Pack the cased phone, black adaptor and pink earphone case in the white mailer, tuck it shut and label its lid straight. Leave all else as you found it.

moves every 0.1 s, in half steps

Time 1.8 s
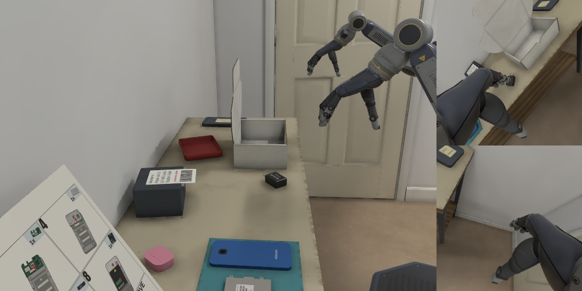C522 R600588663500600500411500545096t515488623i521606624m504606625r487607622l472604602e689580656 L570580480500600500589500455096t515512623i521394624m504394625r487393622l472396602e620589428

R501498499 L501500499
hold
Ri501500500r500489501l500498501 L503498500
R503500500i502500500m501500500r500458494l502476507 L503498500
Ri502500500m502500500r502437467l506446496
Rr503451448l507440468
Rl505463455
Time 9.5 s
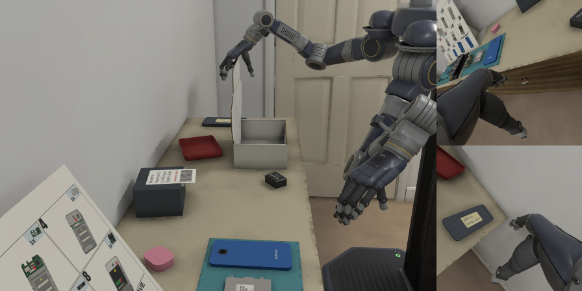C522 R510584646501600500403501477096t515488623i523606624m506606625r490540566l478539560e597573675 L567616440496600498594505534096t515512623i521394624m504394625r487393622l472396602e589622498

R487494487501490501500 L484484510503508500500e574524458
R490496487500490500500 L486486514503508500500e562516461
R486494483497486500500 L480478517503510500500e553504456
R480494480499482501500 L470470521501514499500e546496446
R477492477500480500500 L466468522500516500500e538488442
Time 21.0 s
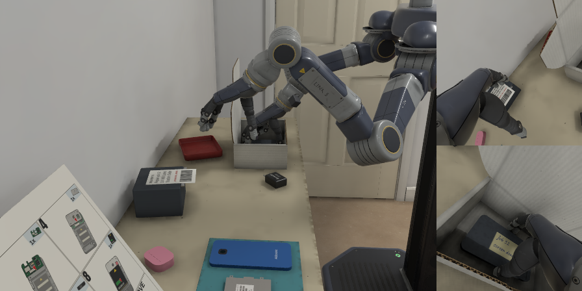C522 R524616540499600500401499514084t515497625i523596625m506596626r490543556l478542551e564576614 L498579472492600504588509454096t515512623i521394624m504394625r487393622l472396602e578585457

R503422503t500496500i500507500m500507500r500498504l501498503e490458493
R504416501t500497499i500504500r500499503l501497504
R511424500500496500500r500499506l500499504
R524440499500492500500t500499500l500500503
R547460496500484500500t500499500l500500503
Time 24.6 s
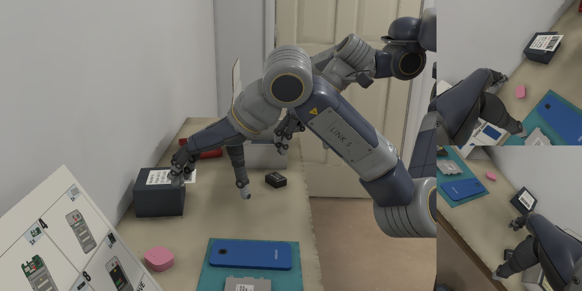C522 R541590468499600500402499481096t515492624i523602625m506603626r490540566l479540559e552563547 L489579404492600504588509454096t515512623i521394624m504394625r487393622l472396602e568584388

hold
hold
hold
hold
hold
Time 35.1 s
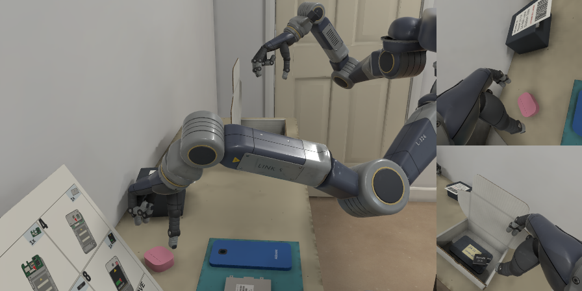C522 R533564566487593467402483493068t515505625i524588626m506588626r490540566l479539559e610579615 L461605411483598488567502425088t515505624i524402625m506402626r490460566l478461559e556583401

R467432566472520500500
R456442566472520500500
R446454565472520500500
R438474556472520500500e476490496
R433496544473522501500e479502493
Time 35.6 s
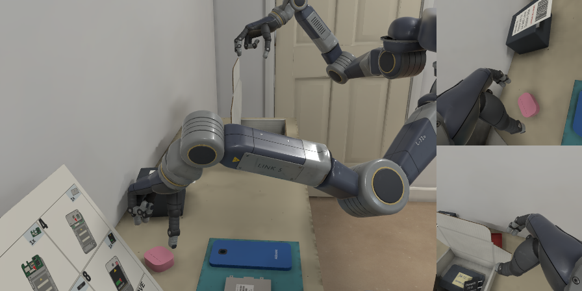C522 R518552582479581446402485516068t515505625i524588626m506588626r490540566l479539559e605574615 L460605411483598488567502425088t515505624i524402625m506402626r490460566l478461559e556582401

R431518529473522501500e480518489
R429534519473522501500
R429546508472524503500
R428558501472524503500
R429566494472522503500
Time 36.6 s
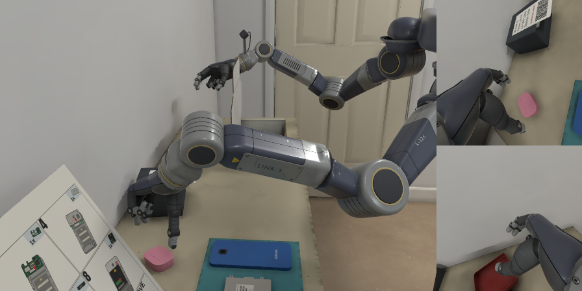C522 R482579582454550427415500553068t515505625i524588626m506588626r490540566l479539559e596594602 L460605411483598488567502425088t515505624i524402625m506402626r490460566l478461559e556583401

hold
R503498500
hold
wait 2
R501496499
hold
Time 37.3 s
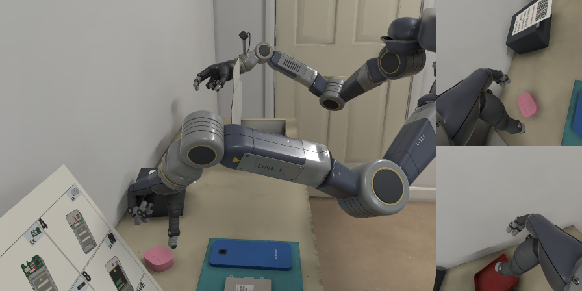C522 R481579582453550427416500554068t515505625i524588626m506588626r490540566l479539559e595595602 L460605411483598488567502425088t515505624i524402625m506402626r490460566l478461559e556583401

hold
hold
L503520500
L503544500
L503554500
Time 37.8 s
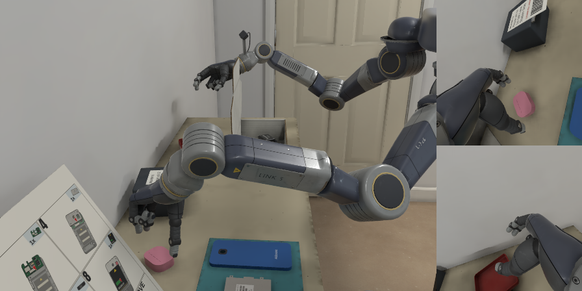C522 R481579582453550427416500554068t515505625i524588626m506588626r490540566l479539559e595595602 L461610411483598488567502425088t515505624i524402625m506402626r490460566l478461559e556585401

L503550500
L501540501
L501530501
L503516500
hold
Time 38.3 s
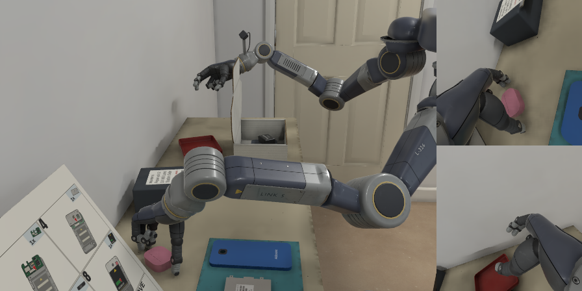C522 R481579582453550427416500554068t515505625i524588626m506588626r490540566l479539559e595595602 L461620411483598488567502425088t515505624i524402625m506402626r490460566l478461559e558590402

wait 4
L501496499
hold
hold
hold
Lt500491500i500510500m500508500
Lt500487500i500513500m500511500
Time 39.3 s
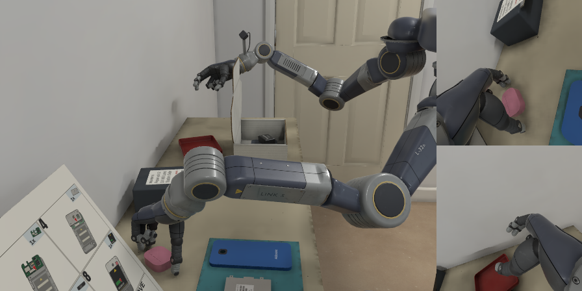C522 R481579582453550427416500554068t515505625i524588626m506588626r490540566l479539559e595595602 L460620411483598488567502425087t515505624i524402625m506402626r490460566l478461559e558590402

Lt500488500i500513500m500511500
Lt500489500i500513500m500512500
Lt500489500i500513500m500512500
Lt500489500i500512500m500512500
Lt500502500i500499500m500509500
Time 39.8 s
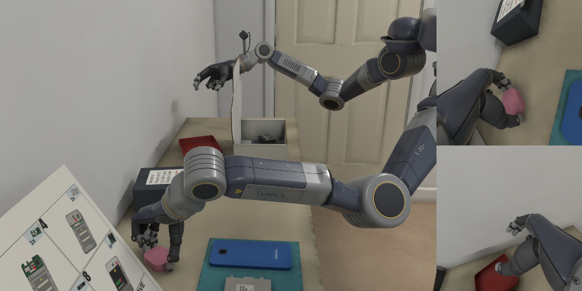C522 R481579582453550427416500554068t515505625i524588626m506588626r490540566l479539559e595595602 L460620411483598488567503425052t515489625i524423626m506422626r490460566l478461559e558590402

Lt501493499i499502499m500502498r500500499
Lt501483498i499505499m500504498r500500497l501500497
Lt501476497i499509499m500506498
Lt501479497i499510499m500508498r500500497
Lt501479497i499513498m500511497r500500497l501500498
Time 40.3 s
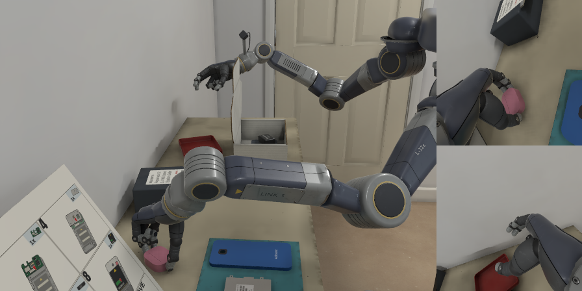C522 R481578582453550427416500554068t515505625i524588626m506588626r490540566l479539559e595595602 L461620411483598488567503425050t515487624i524422625m506421626r490460563l479461557e558590402

L503484500m500512497l500500498
L503456500r500500497l500500498
L507440507l500500498e493474490
L515444521501500499500m500511498r500499497l500499498
L530452541504502499500
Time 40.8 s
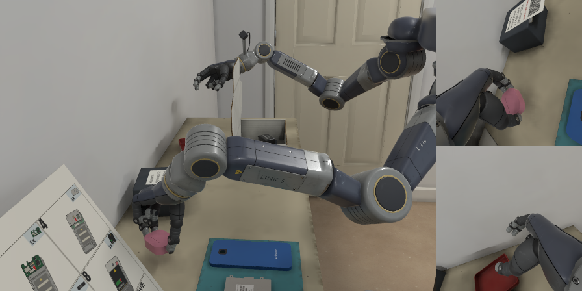C522 R481578582453550427416500554068t515505625i524588626m506588626r490540566l479539559e595595601 L461611412483598488567503425050t515488624i524423625m506422625r490460559l479460554e557586401

L544454561506502497500
L555458575504502496500r499499498l500499498
L562464582506504497500
L565470585e513526504
L569476584504504501500r500498499e514526506
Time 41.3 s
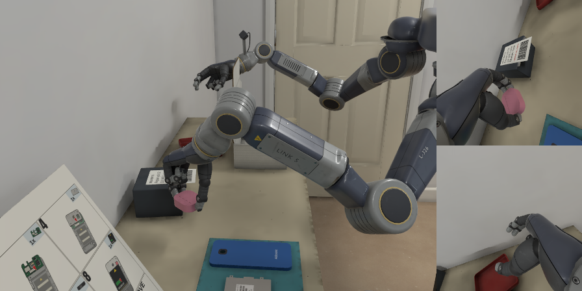C522 R481579582453550427416500554068t515505625i524588626m506588626r490540566l479539559e595595602 L476599433484598493565505424050t515488624i524423625m506422626r490459556l478459551e561592401

L572482581e516530510
L573486580503502503500e514530514
L575488581504502504500e513530516
L576490582503502506500
L575494581500502506500
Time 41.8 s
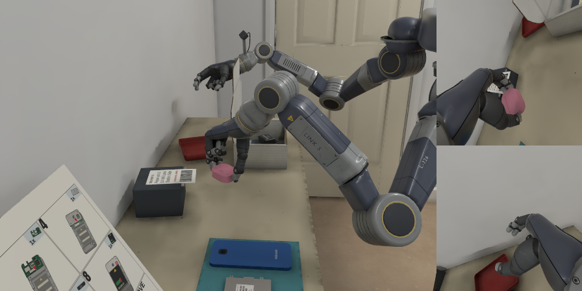C522 R481579582453550427416500554068t515505625i524588626m506588626r490540566l479539559e595595601 L496596456480598495563509423050t515488624i524423625m506422626r490457556l478459551e565601405

L572494584500502506500
L567492585501502504500
L562490591500502503500
L556490594499502501500
L548490596497502500500e457478545
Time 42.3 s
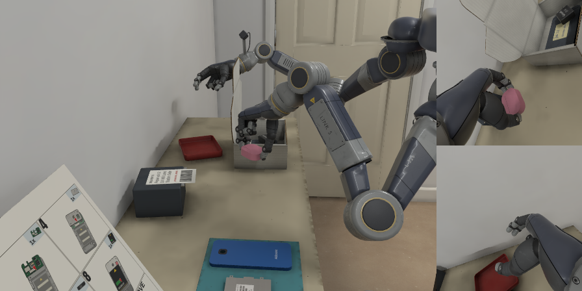C522 R481579582453550427416500554068t515505625i524588626m506588626r490540566l479539559e595595602 L512594478476597495561512422050t515488624i524423625m506422626r490457556l478459551e561603414

L542488599e450468552
L533486602497502497500
R503498497 L529488603496502496500
L524486606496500496500
L521490603497500494500
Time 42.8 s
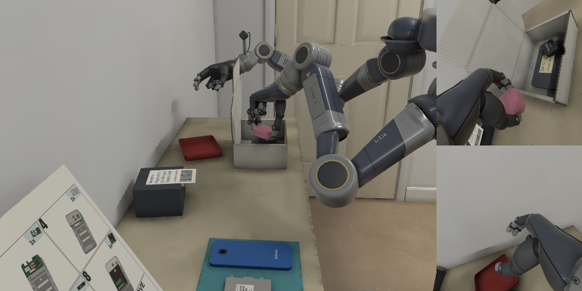C522 R481579582453550427416500554068t515505625i524588626m506588626r490540566l479539559e595595602 L522591509479597491561507421050t515488624i524423625m506422626r490457556l478459551e548593433

L518494600499500496500
L515504586497500497500
L514516565e497486548
L508518537e501496524
L504510513501500499500
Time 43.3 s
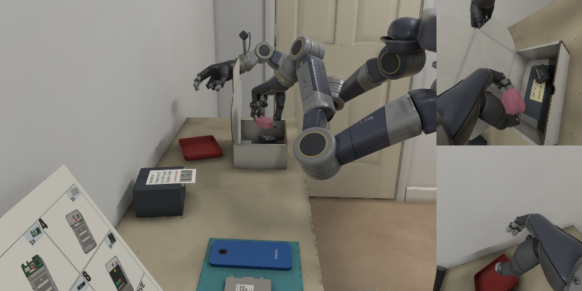C522 R482579582453550427416500554068t515505625i524588626m506588626r490540566l479539559e595595601 L525593530481598489561503421050t515488624i524423625m506422626r490457556l478459551e545587450

L503502500
hold
hold
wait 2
L501498496
L500498494
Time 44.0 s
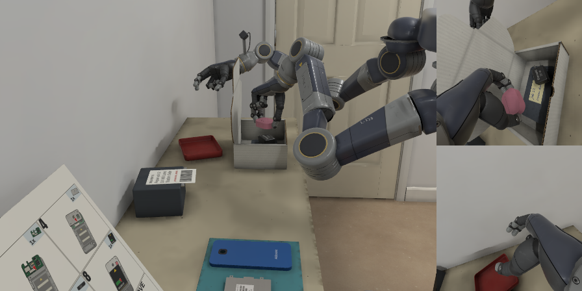C522 R482579582453550427416500554068t515505625i524588626m506588626r490540566l479539559e595595601 L525593530482598489561503421050t515488624i524423625m506422626r490457556l478459551e545587450

hold
hold
hold
L501530499
L500564497500502500500
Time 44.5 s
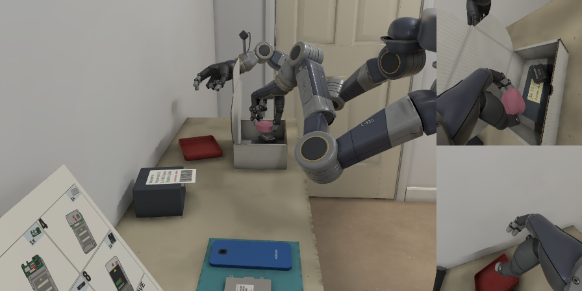C522 R482579582453550427416500554068t515505625i524588626m506588626r490540566l479539559e595595601 L525596530482598489561503421050t515488624i524423625m506422626r490457556l478459551e546589449

L500578497
L500574497
L501564499e520532480
L503548497
L503526497
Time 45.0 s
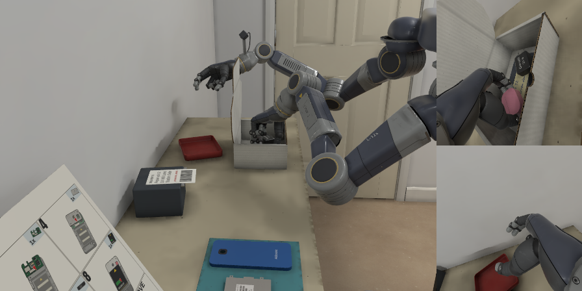C522 R482579582453550427416500554068t515505625i524588626m506588626r490540566l479539559e595595601 L525615530482598489561502420050t515488624i524423625m506422626r490457556l478459551e552599444

hold
hold
hold
R510496513 Lt501489499i499506499m500505499
R517494528 L501496499t499500500i500501500m500501500
R521492538 Lt500501500i500498500m500499500
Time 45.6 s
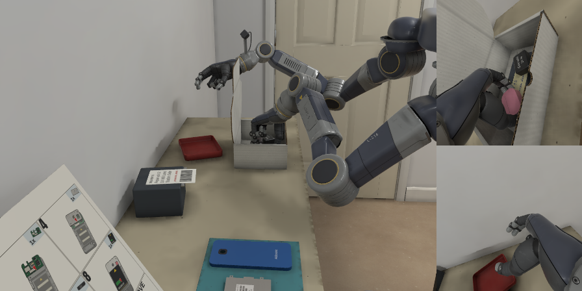C522 R483578584453550427416500554068t515505625i524588626m506588626r490540566l479539559e597595602 L525616530482598490561502420051t515488624i524423625m506422626r490457556l478459551e552600444

R522492540 L501490499t500502500i500497500m500497500
R521492538 L501464499t500503500i500496500m500496500
R520492534 L501438499t500507500i500491500m500491500r500501502l500501501
R518492530 L503424497t500505500r500504503l501503503
R515492524 L501424496t500502500i499494500m500495499r500501505l501502505
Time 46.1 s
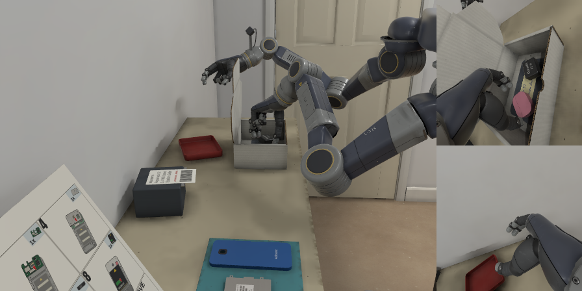C522 R488577595453550427416500554068t515505625i524588626m506588626r490540566l479539559e600594604 L525606530482598490560503420065t515495625i524415625m507414626r490458557l478459551e549594447

L499434487507494499500r500501504e482468504
R504498501 L499446476513490496500r500499505
L497454463521484493500l500500502
L496460456525480492500r500500503
L496470445527478490500r500500502l500500502
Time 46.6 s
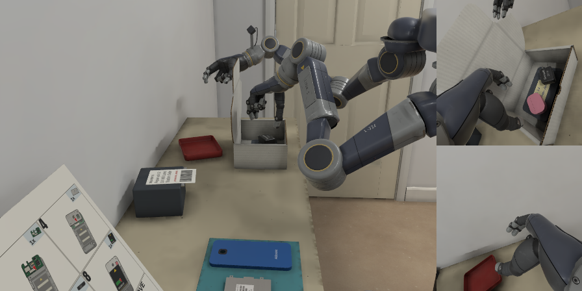C522 R489576598453550427416500554068t515505625i524588626m506588626r490540566l479539559e600594605 L524590523487599502569511429069t515495625i524411625m507411625r490459564l478461557e547592444

L496478436527478490500
L498490426525478492500r500501501l501500502
L499500419524478490500r500501501
L496504414526478489500l500500501
L491508411526478489500e557550447
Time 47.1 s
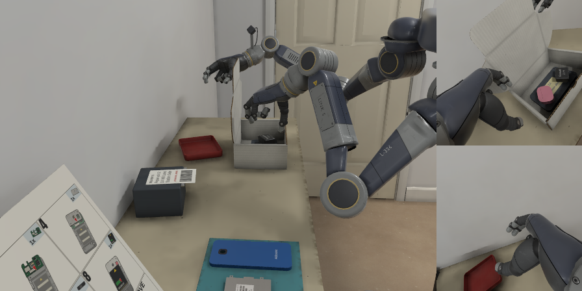C522 R489576598453550427416500554068t515505625i524588626m506588626r490540566l479539559e600594605 L523587504493596525584519449069t515495625i524411625m507411625r490460566l479461559e557605431

R501498499 L486510412525478492500e561548451
L482510416524478493500e561544465
L481508426521482493500
L482506442517486494500
L490504467508492497500
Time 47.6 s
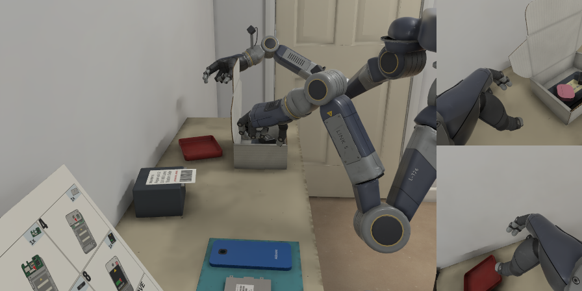C522 R489576598453550427416500554068t515505625i524588626m506588626r490540566l479539559e600594605 L518589484493589545593522470069t515495625i523411625m507411625r490460566l478461560e572616422

hold
hold
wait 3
R503498497
hold
R503498497
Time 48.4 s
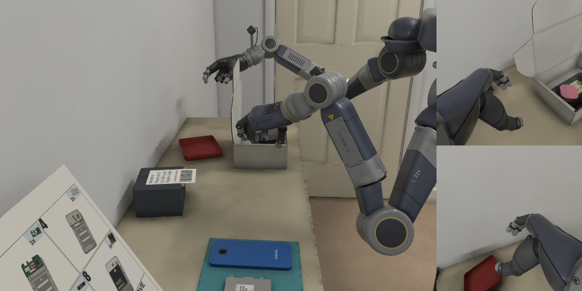C522 R489576598453550427416500554068t515505625i524588626m506588626r490540566l479539559e600594605 L517590483493589545593522471069t515495625i523411625m507411625r490460566l478461560e573616421

hold
hold
B499499500
B492495500
B480488499
B467481499
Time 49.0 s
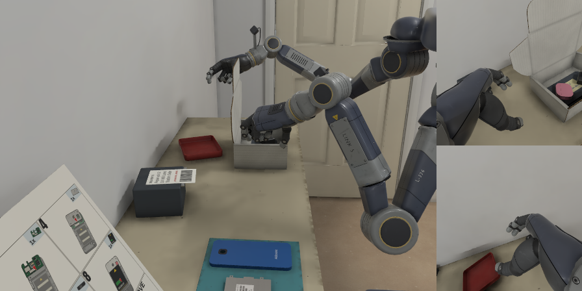C522 R494577600453550427416500554068t515505625i524588626m506588626r490540566l479539559e604594606 L522590485494589545593521471069t515495625i523411625m507411625r490460566l478461560e577616423

B459476498
B455473498
R500500500 B458475498
B466480499
B478487499
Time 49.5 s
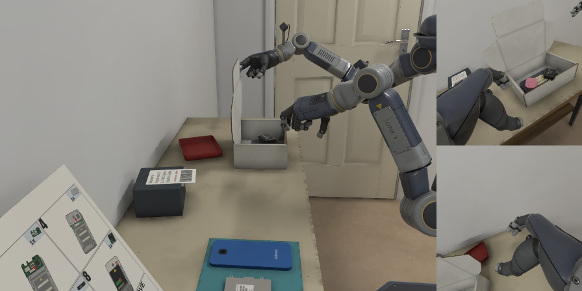C522 R519576611452549427416500555068t515505625i524588626m506588626r490540566l479539559e628594617 L546589497493589545593522470069t515495625i523411625m507411625r490460566l478461560e600616434

hold
hold
hold
hold
hold
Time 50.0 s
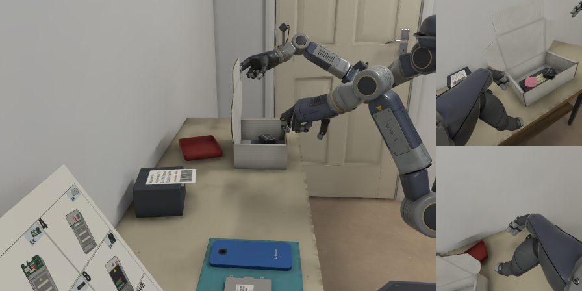C522 R519577611453550427416500555068t515505625i524588626m506588626r490540566l479539559e630594617 L547590497494589545593522470069t515495625i523411625m507411625r490460566l478461560e602616435

hold
hold
hold
hold
hold
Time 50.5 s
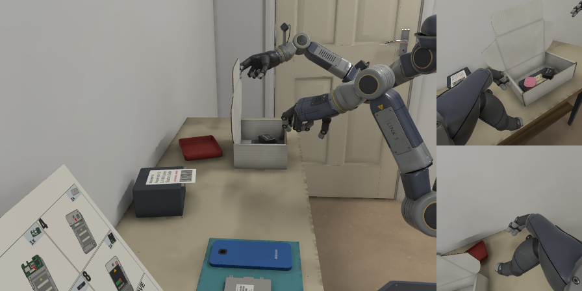C522 R520576611453550427416500555068t515505625i524588626m506588626r490540566l479539559e631594618 L547590497494589545593522470069t515495625i523411625m507411625r490460566l478461560e602616435

R496498482t500505500i500496500m500495500 L476492490510492496500t500495500i500505500m500505500
R486498463t500512500i500489500m500488500 L449484483520484494500t500489500i500512500m500512500
R479498456i500489500m500488500 L434482478525480492500t500489500i500512500m500512500
R479496456t500511500i500488500m500487500 L428482476527478490500t500489500i500512500m500512500
R482500456t500510500i500495500m500494500 L428480476528476492500t500490500i500505500m500505500
